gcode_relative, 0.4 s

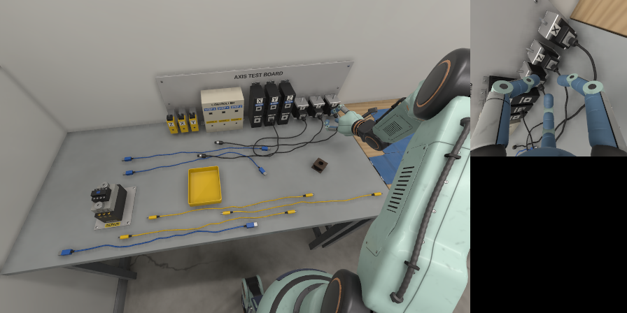R 604 -301 962, 86 3 -50, -50 -2 -86, 33, tips 0 -25 147, 21 12 146, -21 12 146. Base. Head -8 54. Camera 43 200 1542, 58 -8 -81, -14 -99 0

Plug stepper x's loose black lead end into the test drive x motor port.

G91 G1 X-0.4 Y-0.7 Z0.7 A0.0 B0.0 C0.0 S33.7
M100 (base) 0.0 19.1 0.1
